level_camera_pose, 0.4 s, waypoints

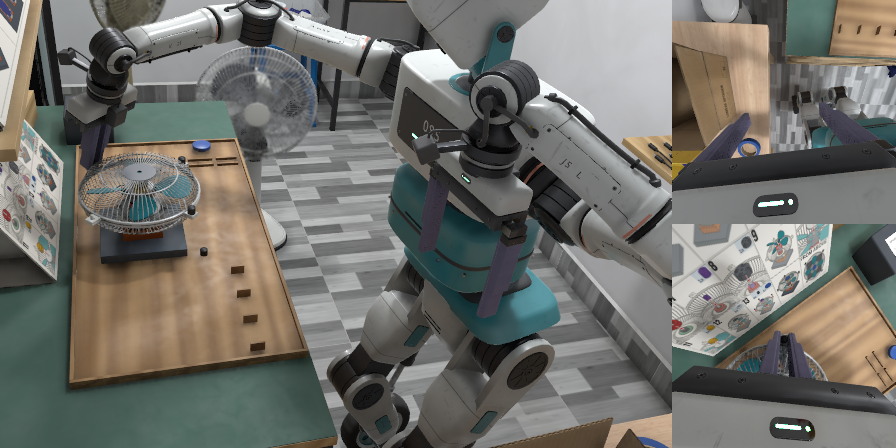R -406 723 1163, -28 95 15, 48 0 88, 14. L 218 558 696, 0 100 0, -45 0 89, 128. Base. Camera 865, 6 58 81, 99 -10 0
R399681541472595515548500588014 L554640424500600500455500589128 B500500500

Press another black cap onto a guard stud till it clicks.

R399681541472595515548500588029
